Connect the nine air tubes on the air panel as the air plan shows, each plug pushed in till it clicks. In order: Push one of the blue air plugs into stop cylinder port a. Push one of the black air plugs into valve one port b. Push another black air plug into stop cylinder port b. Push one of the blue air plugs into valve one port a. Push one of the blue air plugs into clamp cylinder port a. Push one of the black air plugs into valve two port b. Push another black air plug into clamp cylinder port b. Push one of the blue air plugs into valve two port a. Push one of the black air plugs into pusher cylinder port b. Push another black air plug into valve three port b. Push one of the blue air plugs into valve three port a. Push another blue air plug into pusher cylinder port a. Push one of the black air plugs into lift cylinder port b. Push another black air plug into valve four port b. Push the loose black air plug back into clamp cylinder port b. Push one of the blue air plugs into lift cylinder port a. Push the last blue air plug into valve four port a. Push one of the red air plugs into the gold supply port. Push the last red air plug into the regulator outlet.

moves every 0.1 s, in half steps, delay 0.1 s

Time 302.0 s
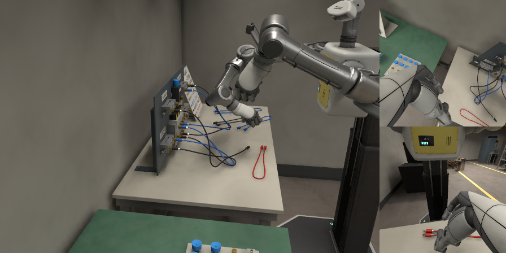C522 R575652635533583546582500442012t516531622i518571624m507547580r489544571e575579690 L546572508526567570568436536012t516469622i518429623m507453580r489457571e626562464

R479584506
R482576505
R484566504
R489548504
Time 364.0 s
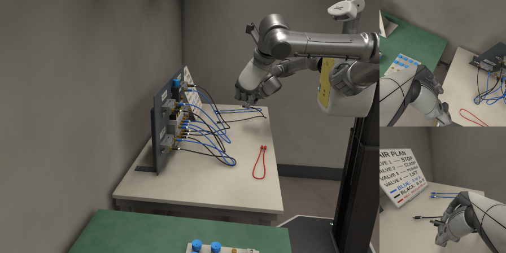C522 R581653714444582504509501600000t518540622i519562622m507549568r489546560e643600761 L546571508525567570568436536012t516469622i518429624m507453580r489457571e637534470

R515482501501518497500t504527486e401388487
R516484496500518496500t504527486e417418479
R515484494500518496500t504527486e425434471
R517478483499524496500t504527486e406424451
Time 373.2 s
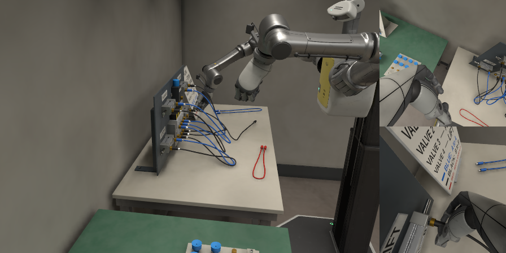C522 R506659715443571459515557581002t518538622i519564623m507548567r489546560e601566740 L546572508525566570568436536012t516469622i518429624m507453580r489457571e637534470

R508494503i500501499
R515492505t500498499i500502499
R526486507501502502500t499493500i499507500m500499504r500499503
R537480512503508501500t499494500i499506501m500499506r500499506
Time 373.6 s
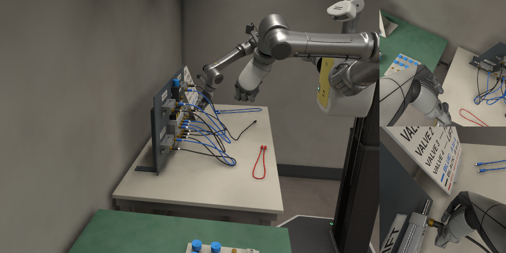C522 R508658716442571460515557581005t517536622i519566623m507548568r489546560e603564742 L546572508525566570568436536012t516469622i518429624m507453580r489457571e638534470

R551472517506516498500m500499506r500499506
R565468513507526497500t500498500m500500507r500499506e516454507
R576470514509538496500m500500506r500499505e511454502
R584472513513546495500m500500506r500498504e505460496
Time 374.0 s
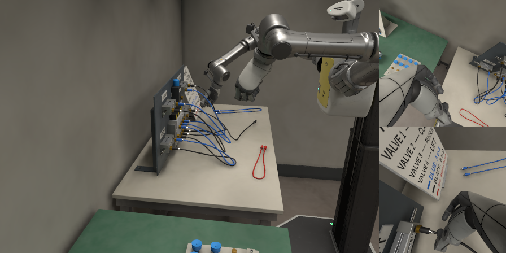C522 R523651720436574478533552579012t516531622i518570624m507547577r489544569e607554745 L546571508525566570568436536012t516469622i518429624m507453580r489457571e638534470

R586478512516552492500m500500502r500499503e496468489
R586484512516554492500m500500502e486476482
R585490510515554490500
R585494508515556488500
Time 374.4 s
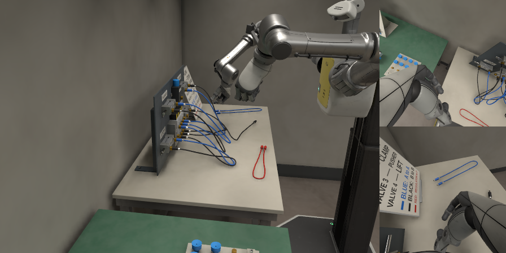C522 R538648723437577506559543568012t516531622i518570624m507547580r489543571e607548743 L546572508525566570568436536012t516469622i518429624m507453580r489457571e638534470

R586500507514556486500
R585502508511556485500
R583506509509556484500
R582512507509556484500
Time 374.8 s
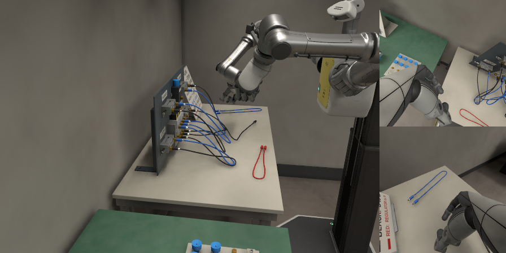C522 R556649725453581535585532542012t516531622i518570624m507547580r489544571e605550741 L546572508525566570568436536012t516469622i518429624m507453580r489457571e638534470

R582516507508556482500
R582520507506556483500
R580526508504554483500e498534505
R578530508502554482500e504536511
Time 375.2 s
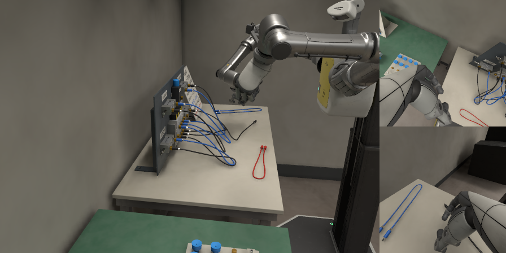C522 R574653727479583552598520507012t516531622i518570624m507547580r489544571e604555742 L546572508525566570568436536012t516469622i518429624m507453580r489457571e638534470

R574536508499556481500e508544514
R570542509499556481500
R561552509498552484500
R552556508497546486500
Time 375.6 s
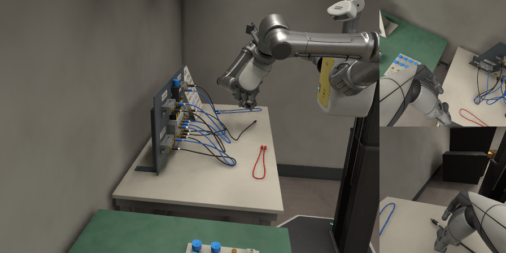C522 R591663729515583553593506465012t516531622i518570624m507547580r489544571e607565746 L546571508525566570568436536012t516469622i518429624m507453580r489457571e638533470

R542556508496538489500
R532548505497530493500
R520536503498520494500
R511524502497510497500
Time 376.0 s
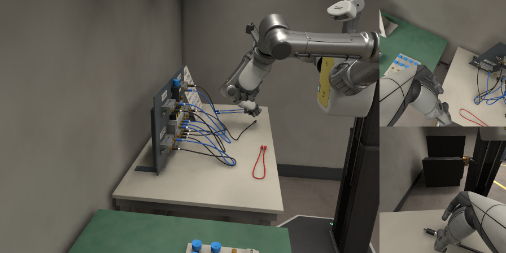C522 R596672730529583548585501448012t516531622i518570624m507547580r489544571e609574748 L546571508525566570568436536012t516469622i518429624m507453580r489457571e638533470

R505512502
hold
R502500499501500502500
hold
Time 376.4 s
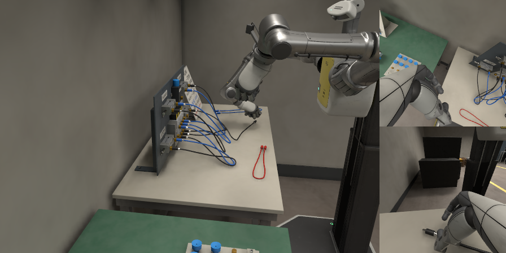C522 R597673730530583547585500447012t516531622i518570624m507547580r489544571e610575748 L546571508525566570568436536012t516469622i518429624m507453580r489457571e638533470

hold
R508510510
R514522518
R520534529
